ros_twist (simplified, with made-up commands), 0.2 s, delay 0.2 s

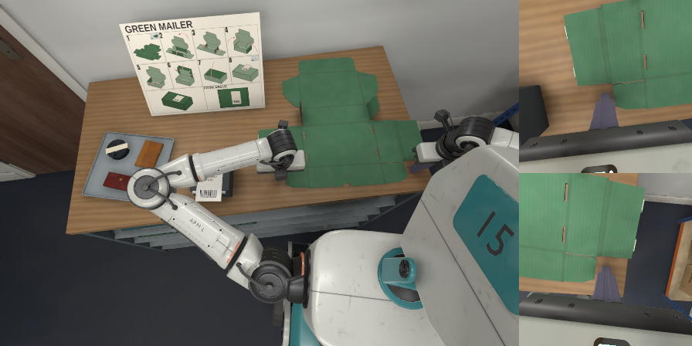R 413 -182 13, 7 1 -100, 15 -99 0, 0. L 345 246 13, 7 1 -100, 16 -99 0, 0. Base. Camera 46 234 819, 35 9 -93, 11 -99 -5

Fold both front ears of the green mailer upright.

right_twist: {linear: {x: -0.007, y: 0.038, z: 0.000}, angular: {x: 0.00, y: 0.00, z: 0.00}}
right_gripper: {position: 0.000}
left_twist: {linear: {x: 0.006, y: -0.037, z: -0.001}, angular: {x: 0.00, y: 0.00, z: 0.00}}
left_gripper: {position: 0.000}
cmd_vel: {linear: {x: 0.000, y: 0.000}, angular: {z: 0.00}}
